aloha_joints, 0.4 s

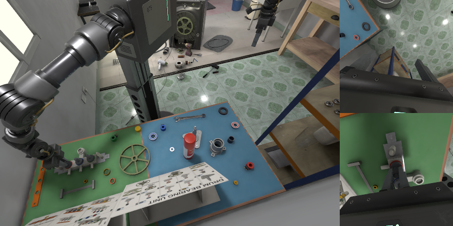R joints -19 87 -106 76 36 9 50, -77 -723 64, 0 0 -100, -74 68 0, 14. L joints 118 31 -121 93 -73 23 149, 563 288 384, 0 0 -100, 0 100 0, 110. Torso joints 939. Base. Camera 589 -645 852, -34 48 -81, 86 50 -6
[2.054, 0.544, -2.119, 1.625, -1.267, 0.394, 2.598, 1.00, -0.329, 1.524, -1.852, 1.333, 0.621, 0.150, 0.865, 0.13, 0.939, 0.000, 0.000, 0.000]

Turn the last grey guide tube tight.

[2.054, 0.544, -2.119, 1.625, -1.267, 0.394, 2.598, 1.00, -0.374, 1.525, -1.800, 1.335, 0.612, 0.149, 1.786, 0.00, 0.939, 0.000, 0.000, 0.000]
